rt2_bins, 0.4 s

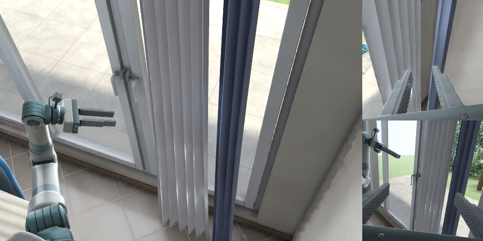R 513 -37 1438, 5 100 -9, 100 -5 -5, 128. L 363 537 1427, 91 -17 -38, -12 -98 17, 40. Camera 304 -334 2472, 21 57 -79, 92 -39 -3

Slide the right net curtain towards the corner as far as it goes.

0 128 128 128 128 128 128 0 145 167 64 139 156 163 255
